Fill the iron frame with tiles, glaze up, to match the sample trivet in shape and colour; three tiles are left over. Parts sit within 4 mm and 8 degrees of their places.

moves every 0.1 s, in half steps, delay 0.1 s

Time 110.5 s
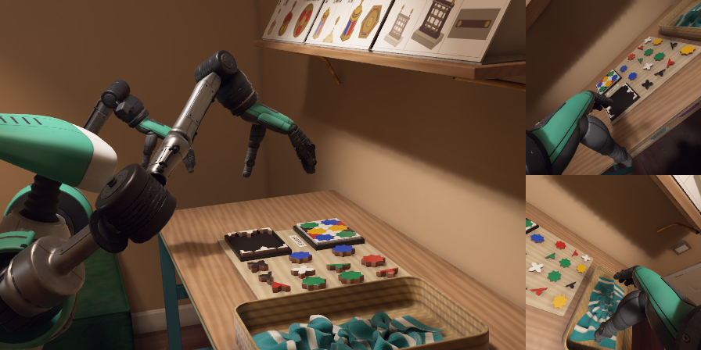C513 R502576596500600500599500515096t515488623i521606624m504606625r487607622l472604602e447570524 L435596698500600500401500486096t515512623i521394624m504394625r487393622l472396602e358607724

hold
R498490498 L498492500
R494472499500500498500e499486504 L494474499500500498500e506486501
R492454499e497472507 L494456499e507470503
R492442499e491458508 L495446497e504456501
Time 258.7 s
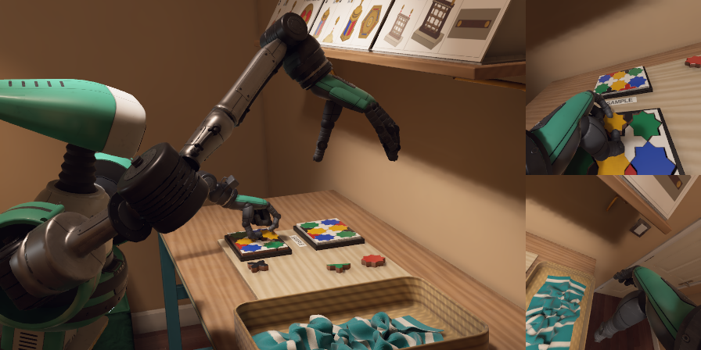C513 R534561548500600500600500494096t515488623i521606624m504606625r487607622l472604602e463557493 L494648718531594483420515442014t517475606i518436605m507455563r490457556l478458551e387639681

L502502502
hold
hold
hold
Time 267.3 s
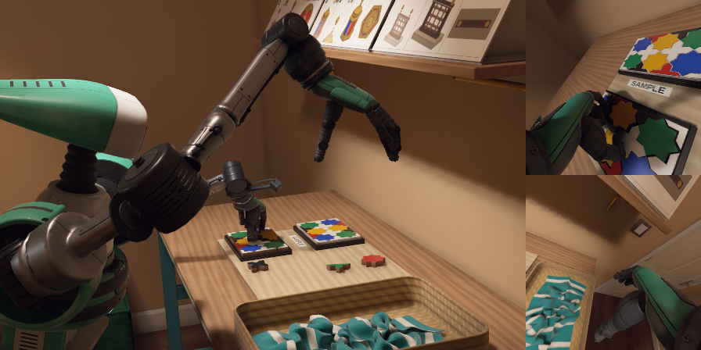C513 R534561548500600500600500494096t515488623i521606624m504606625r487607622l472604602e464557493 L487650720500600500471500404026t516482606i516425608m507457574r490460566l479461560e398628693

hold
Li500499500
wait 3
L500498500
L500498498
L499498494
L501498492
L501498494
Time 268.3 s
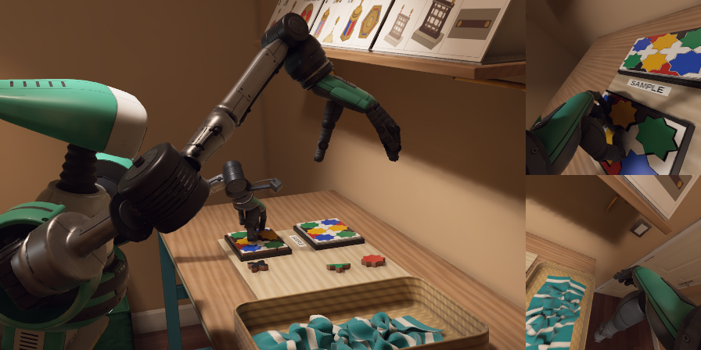C513 R534561549500600500600500494096t515488623i521606624m504606625r487607622l472604602e464557493 L487650719500600500471500404027t516482606i516424608m507457574r490460566l479461560e398628693

L501498496
L501500496
L501500496
L501500494
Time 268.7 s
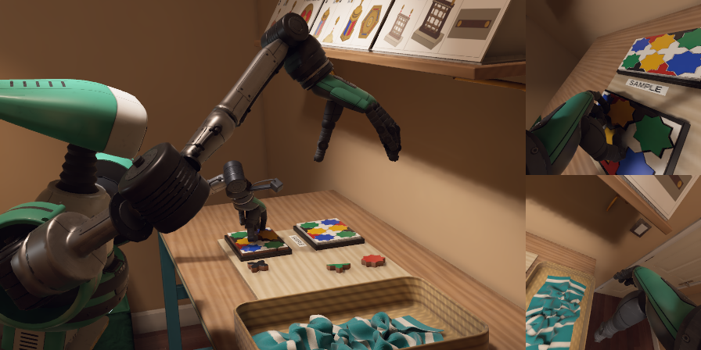C513 R534561549500600500600500494096t515488623i521606624m504606625r487607622l472604602e464557493 L487650718500600500471500404027t516482606i516424608m507457574r490460566l479461560e398628693

hold
hold
hold
L499498504
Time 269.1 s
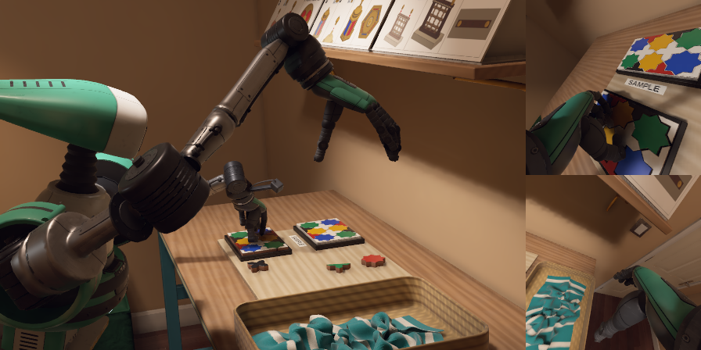C513 R534561549500600500600500494096t515488623i521606624m504606625r487607622l472604602e464557493 L488650718500600500471500404027t516482606i516424608m507457574r490460566l479461560e398628693

L496498509
hold
hold
hold
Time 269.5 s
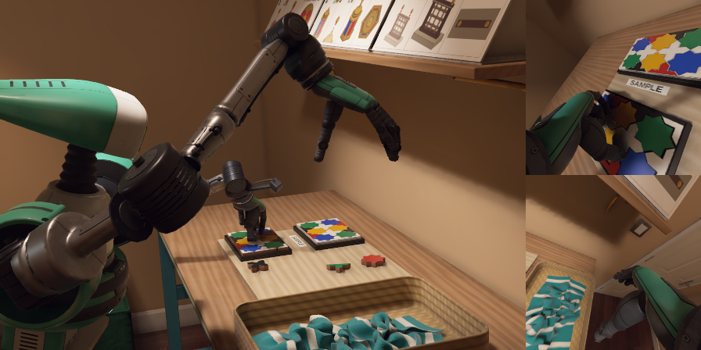C513 R534561549500600500600500494096t515488623i521606624m504606625r487607622l472604602e464557493 L487650719500600500471500404027t516482606i516424608m507457574r490460566l479461560e398628693

L500472500
L498446500t499503502i499497501
L489450498t499508509i499492509
L479468494t499511515i499490516
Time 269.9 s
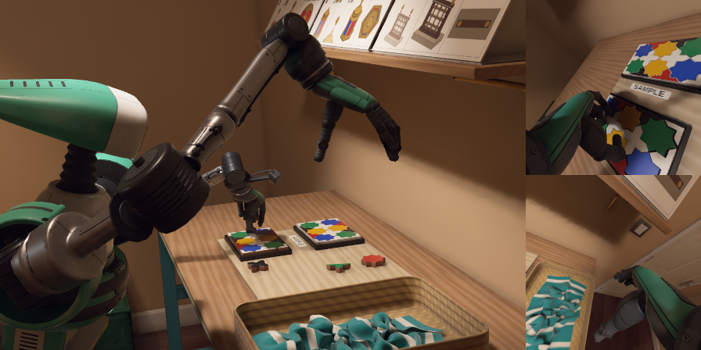C513 R534561549500600500600500494096t515488623i521606624m504606625r487607622l472604602e464557493 L487643719500600500471500404030t516484608i516422609m507457574r490460566l479461560e400627694

L462470493t500510514
L452462490i500497506
L441454486t500502502i500498501e472504489
L432448484e460488495
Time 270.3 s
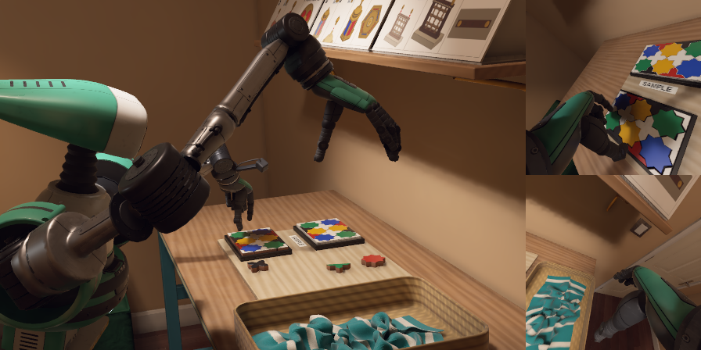C513 R534561549500600500600500494096t515488623i521606624m504606625r487607622l472604602e464557493 L478635717500600500471500404046t516496623i515412624m507457574r490460566l479461560e397629692

L428444484e451472499
L430446484e451464499
L438448485e455464498
L445456488e462474495
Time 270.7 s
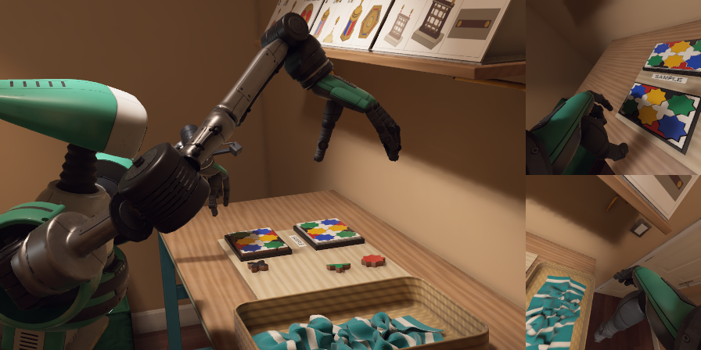C513 R534561549500600500600500494096t515488623i521606624m504606625r487607622l472604602e464557493 L463624713500600500471501404047t515495623i515411624m507457574r490460566l479461560e387625691

L457468489e468480493
L472478493e477480496
L487488496
hold
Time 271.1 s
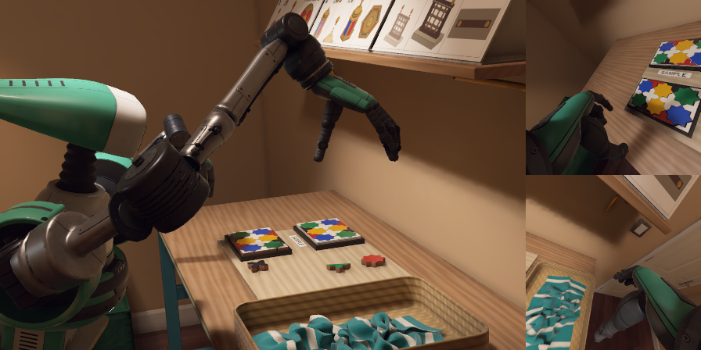C513 R534561549500600500600500494096t515488623i521606624m504606625r487607622l472604602e463557493 L455617711500600500471500404047t515495623i515411624m507457574r490460566l479461560e379620690

L500500500
hold
hold
hold
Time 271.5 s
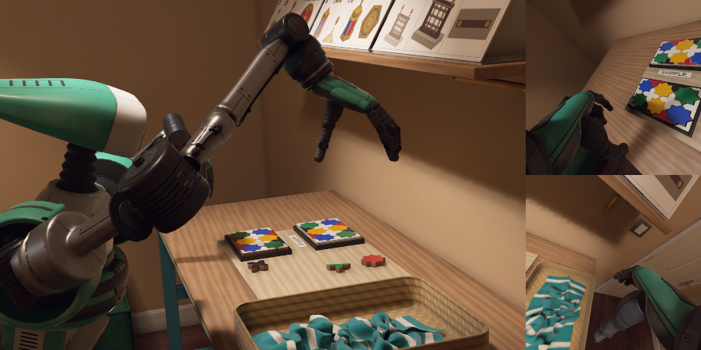C513 R534561549500600500600500494096t515488623i521606624m504606625r487607622l472604602e463557493 L455617711500600500471500404047t515495623i515411624m507457574r490460566l479461560e379620690

hold
hold
hold
hold
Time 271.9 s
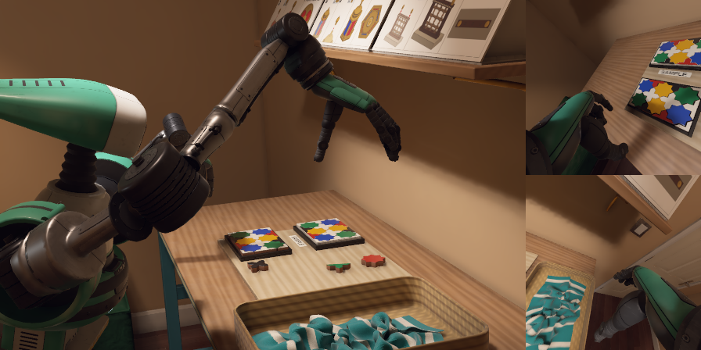C513 R534561549500600500600500494096t515488623i521606624m504606625r487607622l472604602e463557493 L455617711500600500471500404047t515495623i515411624m507457574r490460566l479461560e379620690

hold
hold
hold
hold
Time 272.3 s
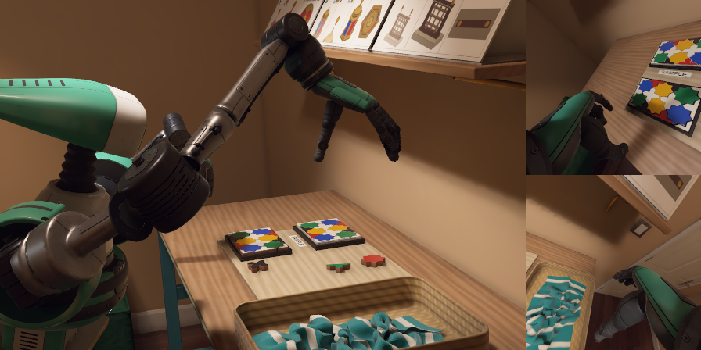C513 R534561549500600500600500494096t515488623i521606624m504606625r487607622l472604602e463557493 L455617711500600500471500404047t515495623i515411624m507457574r490460566l479461560e379620690

done
